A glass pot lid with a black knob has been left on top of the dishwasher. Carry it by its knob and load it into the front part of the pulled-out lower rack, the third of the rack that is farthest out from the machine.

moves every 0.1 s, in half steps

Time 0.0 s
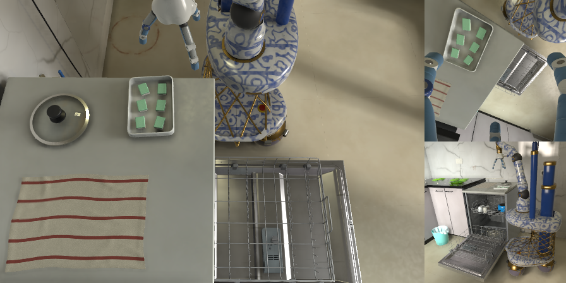C565 R484673397500600500600500501142t500418647i571541647m429541647e521651456

hold
R483504497497504503500t500506500i495497500m505497500
R459512493494508506500t500512500i490494500m510494500
R432522489493510507500i490494500m510494500
R411530484492512508500t500509499i491495499m509495499
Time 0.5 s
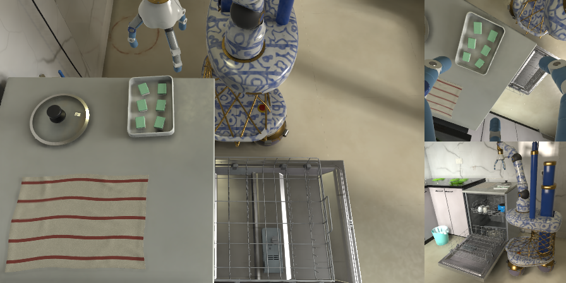C565 R474677394496600496600503495124t500430647i561535647m439535647e520652455

R398532483492514508500t500506500i491495500m509495500
R397532481492512508500t500506500i490495500m510495500
R397534481492512508500t500506500i490494500m510494500
R397534481490512510500t500507500i490494500m510494500
R397532481490514510500t500507500i490494500m510494500
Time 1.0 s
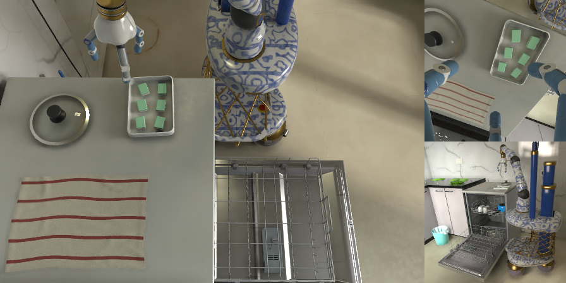C565 R446686389489599489598509482097t500439647i547527647m453527647e509657448

R397532481490514510500t500508500i490494500m510494500
R397534481492512508500t500508500i490494500m510494500
R397536481490512510500t500509500i490494500m510494500
R395540480490512510500t500509500i496497500m504497500
R400542479490512510500t500509500i495497500m505497500
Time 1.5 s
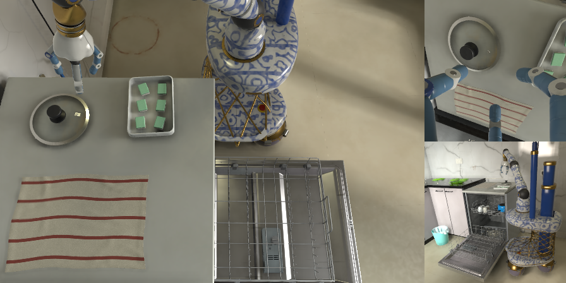C565 R418696384480597483594514470070t500452647i535520647m465520647e492668439

R407546480490512510500t500512500
R419550482490512510500t500503500i494497499m506497499
R439550484492514508500t500511498i483490495m517490495
R460546486492514508500t500503500i499500500m501500500
R480530491493510507500t500509498i494497498m506497498
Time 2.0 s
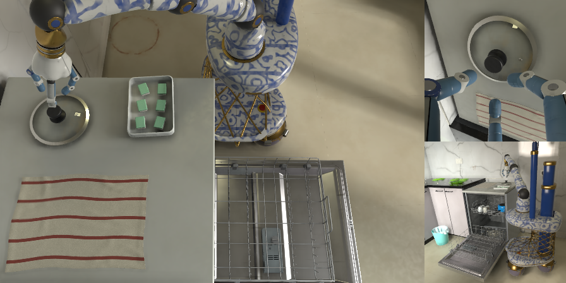C565 R401708380471593479589518458047t500464646i525514645m475514645e482677436

Rt500499501i508505502m492505502
hold
Rt500497501
hold
hold
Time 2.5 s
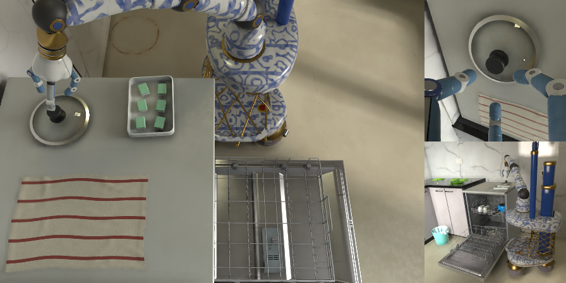C565 R401709380470593478589519457057t500463647i531518646m469518646e484675437

R493518499499500501500
R486538497
R482550496
R480552494
R483548491
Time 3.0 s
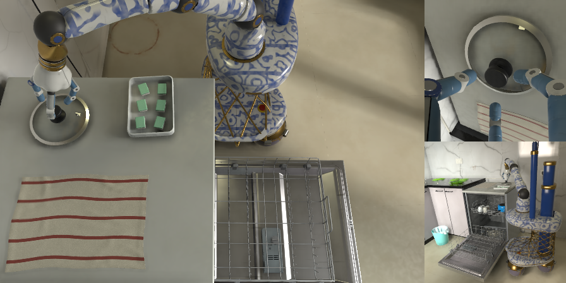C565 R397720379470593478588519457057t500463647i531518646m469518646e483676436

R486540491t500503500i498499500m502499500
R490528493t500504499i496497499m504497499
R493518496t500512497i486492496m514492496
R499510499t500502500i497498500m503498500
R500504500t500509498i490494497m510494497
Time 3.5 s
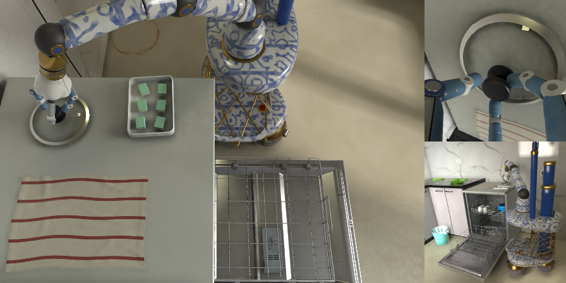C565 R395726377470593478588519457040t500471645i523513645m476513645e482679435

Rt500495502i506504502m494504502
hold
Ri508505502m492505502
Rt500502500i499499501m501499501
Rt500505500
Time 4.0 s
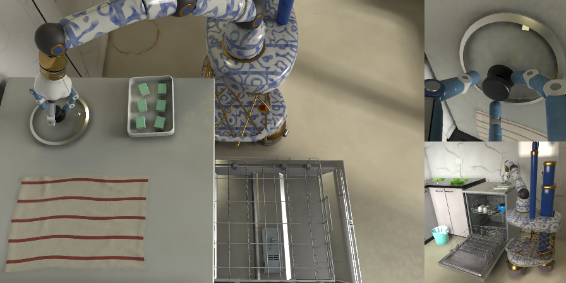C565 R395726377469593478588519457048t500468647i528516647m472516647e482678435

hold
Rt500505500i499500500m505498500
Rt500505500i501501500m505498500
Rt500505500m505498500
Rt500499500m502499500
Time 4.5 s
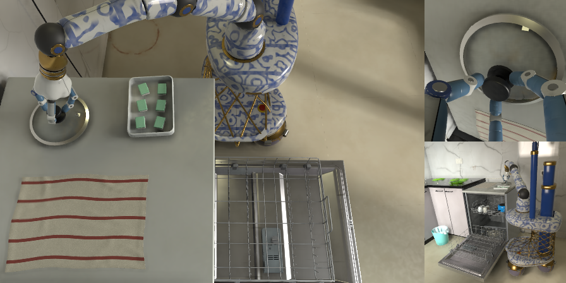C565 R395726377469593478588519457038t500475647i526515647m478514647e482678435

Rt500507497i490494496m509494496
Rt500512495i482490493m516490492
Rt500516493i478487490m519488489
R500498500t500518492i476486489m522488488
R503486503t500517492i480488489m521487488
R508472506t500516493i481489491m519488490
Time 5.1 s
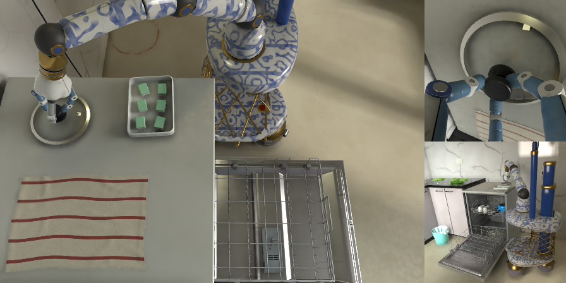C565 R395725377470593478588519457030t500477646i521512645m481512645e482678435

R514458511t500518491i478488488m522487487
R517448511t500521490i475486486m524485485
R516446513t500523488i473485483m527483482
R514452511
R510472507i473484483
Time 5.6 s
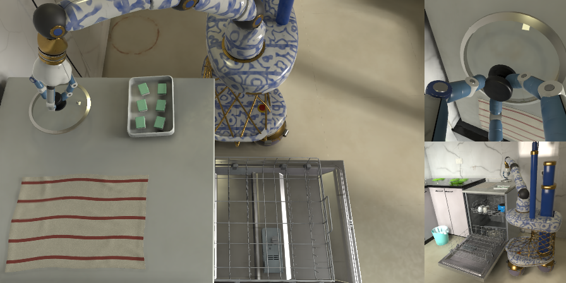C565 R399713380469593478588519457029t500478645i521512645m481512645e484675438

hold
hold
hold
R521488499500494500500
R545478494500486500500
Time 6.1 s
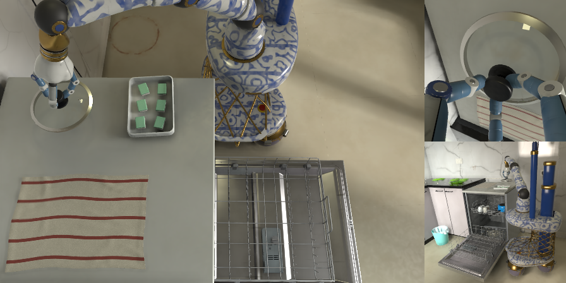C565 R402711380470593477590519460029t500478645i521512645m481512645e486673438

R568470492500482500500
R582474489500480500500
R596480489500480500500
R606486487500480500500
R610492486501482499500
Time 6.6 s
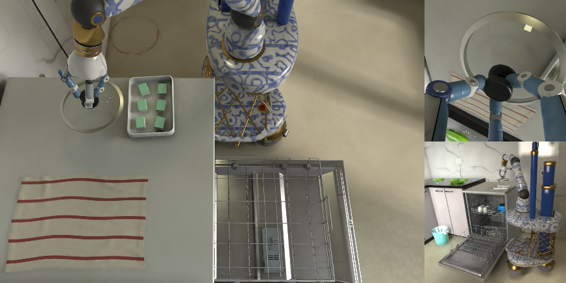C565 R427706377474592471595520476029t500478645i521512645m481512645e503660446

R610494486501482499500
R610496486501482499500
R610498486501480499500
R610498486501480499500
R610498486499482499500
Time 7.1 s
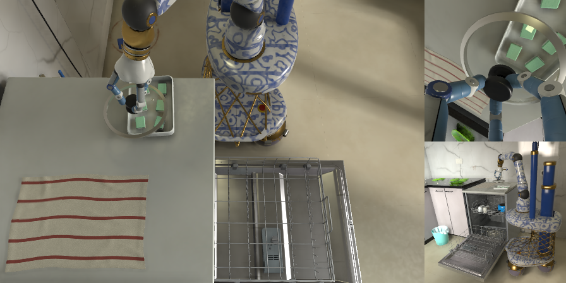C565 R456706373479592468598520493029t500478645i521512645m481512645e518652456

R610498486499482499500
R610498486501480499500
R610498486501480499500
R610498486501482499500
R609498487501482499500m526483483
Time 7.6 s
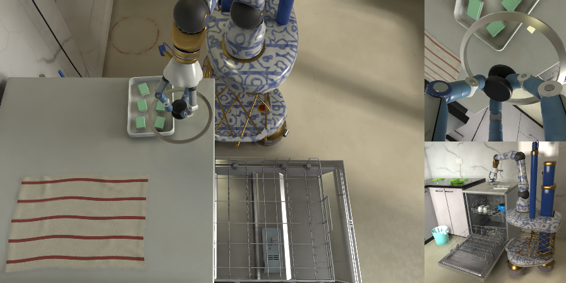C565 R487706369485592465597520510029t500478645i521512645m481512645e528649465

R609498485500482497500
R609498485499480499500
R609498485500480500500
R607500486501482499500
R610506486501482499500
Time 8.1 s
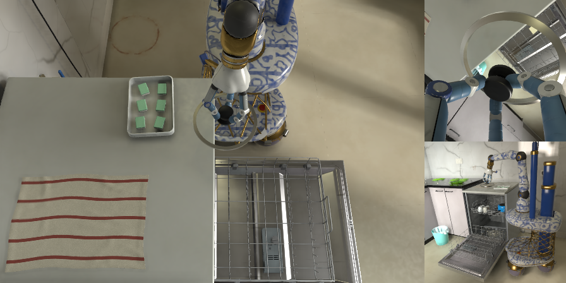C565 R516706365491593463594520527029t500478645i521512645m481511645e532649469

R609516487499480499500
R605526486499480499500
R599538486501482499500
R596550486501482499500
R588564489499480499500
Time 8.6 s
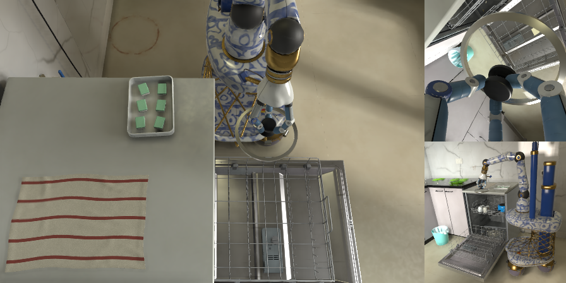C565 R544717362498593462588520543029t500478645i521512645m481511645e533649466

R578574490499480499500
R566584490500482500500
R558592493501482499500
R548598494500480497500
R540600494499480499500
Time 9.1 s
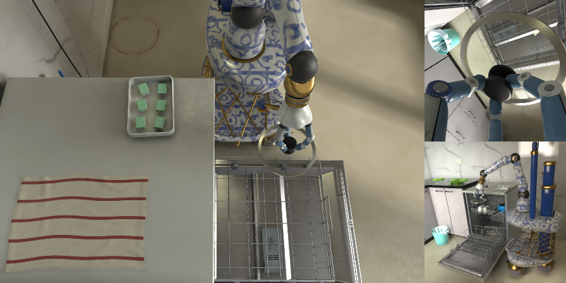C565 R560741360505593462579519558029t500478645i521512645m481511645e534651456

R535602496500482500500t500522489i473483482m525483483
R535604496500482500500
R534606494500482500500
R533604496500482500500
R533604496500480500500
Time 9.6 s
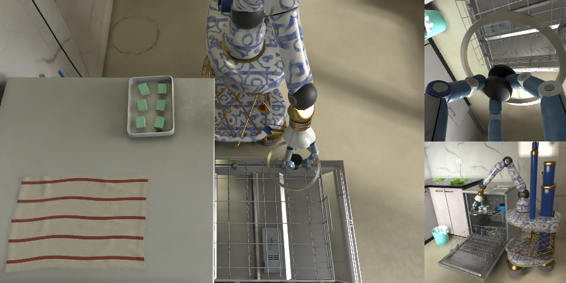C565 R570770359511593464568519570029t500478645i520512644m481511645e536657439

R534604494499480499500
R534606494499482499500
R533604496500482500500
R533604496500484500500
R534604494500486500500
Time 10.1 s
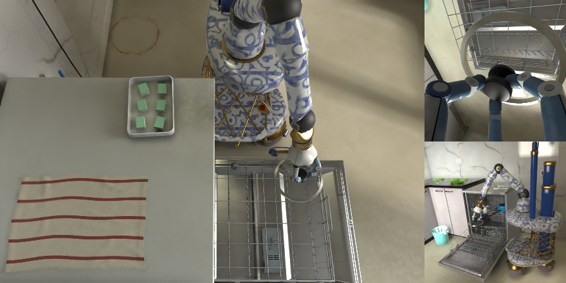C565 R581798357517593466556519581029t500478645i520512644m481511645e545671420

R534604494
R534604494
R534604494499498501500
R533604493
R533604493
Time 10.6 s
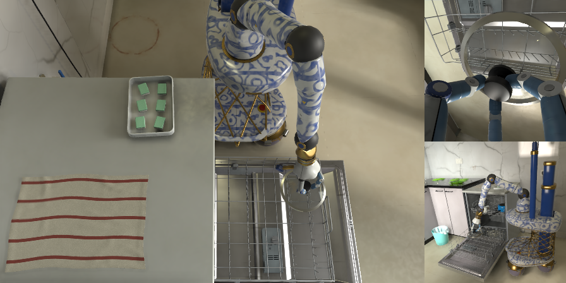C565 R591826356518593467553519583029t500478645i520512644m481511645e563692408

R531602494
R530592496
R525580494
R518564496
R513548496e513550493
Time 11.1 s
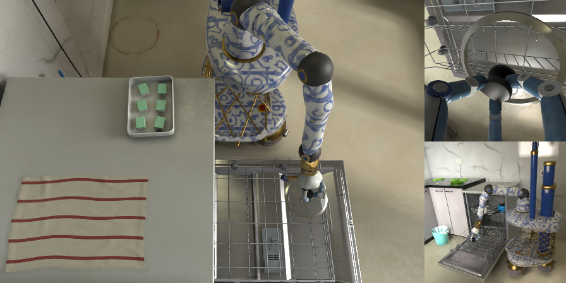C565 R598848355518593467553519583029t500478645i520512644m481511645e575714405

R506524497
hold
hold
R500498500
R500502500
R500520500
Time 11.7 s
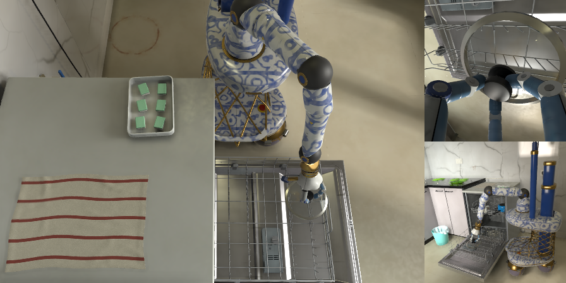C565 R599851355518593467553519582029t500478645i520512644m481511645e576717404

R500542500499500499500
R501554501
R501556501
R501552501
R500544503497500500500
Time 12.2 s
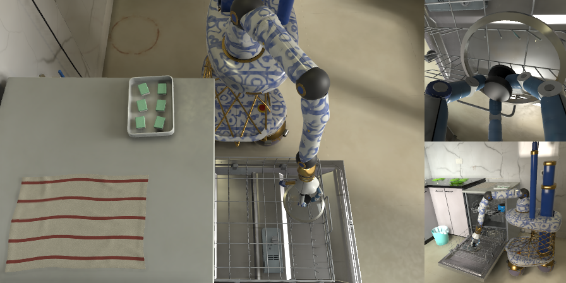C565 R599865355518592466553520582029t500478645i520512644m481511645e577731404

R499534501
R500526500
R500518500
R500510500
hold
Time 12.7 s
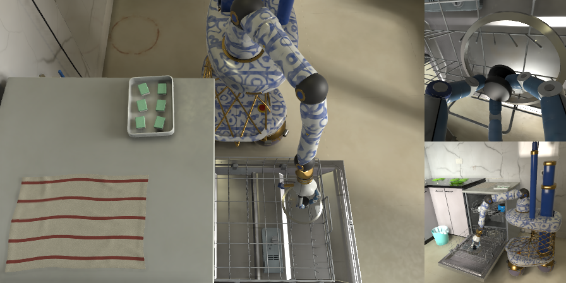C565 R599871355518592465553521582029t500478645i520512644m481511645e578738405

R499500501
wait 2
R500502500t500517492i480486488m520487489
Rt500506498i493495497m507495497
Rt500499500i500500501m500501500
Rt500499500i501501500m499501500
Rt500499499i502501500m499501499
Rt500499499i502502500m499501499
Rt500495500i506504501m494504500
R500500500t500490501i512507503m490506501
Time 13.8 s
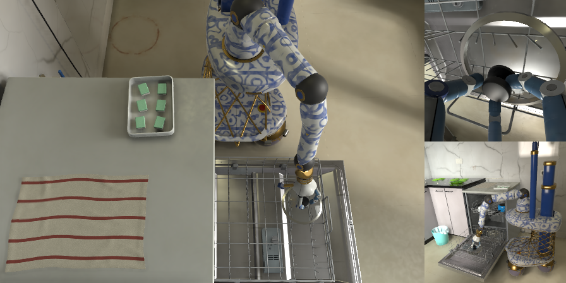C565 R599872355518592465553521582036t500473645i521513644m477513645e578738405

Ri514508503m492505501
Rt500495501i515508503
R499500501i514508503
R497488506i507503502
R494468511t500496500i503502501m497502501
